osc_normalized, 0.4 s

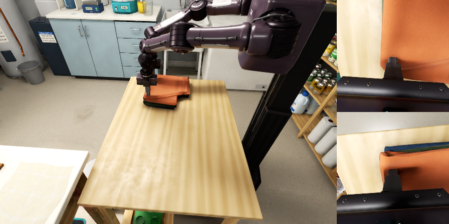R 618 -156 862, 0 0 -100, -98 -18 0, 0. L 585 31 862, 0 0 -100, -98 -18 0, 0. Base. Camera 258 837 1505, 18 -71 -68, -97 -25 1

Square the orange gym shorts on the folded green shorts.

[0.013, 0.016, 0.181, 0.000, 0.000, 0.000, 0.99, 0.023, -0.014, 0.179, 0.000, 0.000, 0.000, 1.00, 0.000, 0.000, 0.000]
